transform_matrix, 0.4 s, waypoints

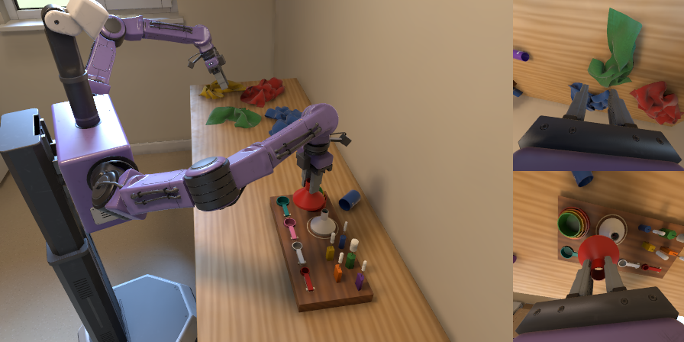R 557 -344 178, -1 1 -100, 8 -100 -1, 24. L 594 373 178, 30 -30 -91, 45 88 -14, 37. Base. Camera 69 -991 844, 35 71 -61, 90 -45 0
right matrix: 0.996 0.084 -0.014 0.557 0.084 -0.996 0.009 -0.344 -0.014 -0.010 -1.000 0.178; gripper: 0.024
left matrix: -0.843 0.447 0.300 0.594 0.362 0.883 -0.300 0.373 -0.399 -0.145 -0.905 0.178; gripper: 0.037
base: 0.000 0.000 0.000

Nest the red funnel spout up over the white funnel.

right matrix: 0.990 -0.138 -0.012 0.585 -0.138 -0.990 0.000 -0.385 -0.012 0.001 -1.000 0.162; gripper: 0.000
left matrix: -0.843 0.447 0.299 0.595 0.362 0.882 -0.301 0.374 -0.398 -0.145 -0.906 0.178
